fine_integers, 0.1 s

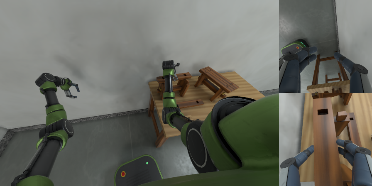R 636 -557 973, -10 -56 -82, -99 15 1, 53, tips 0 -34 145, 12 35 146, -12 35 146. L 766 289 939, -4 -15 -99, 88 -47 4, 44, tips 0 31 146, 12 -29 147, -12 -31 147. Base. Camera 108 -27 1577, 59 -22 -78, -35 -94 0
63578,-55657,97256,17150,-19828,5235,5270,0,-3446,14457,1151,3536,14622,-1151,3533,14618,76591,28888,93903,25979,15475,-1660,4361,0,3080,14568,1151,-2928,14673,-1152,-3053,14677,0,0,0

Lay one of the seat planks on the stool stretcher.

63551,-55652,96655,17153,-19826,5246,3825,0,-837,13753,1151,1247,14120,-1152,1141,14022,76565,28900,93925,25978,15475,-1665,4386,0,3108,14572,1151,-2919,14656,-1152,-3036,14684,-8,-11,-1
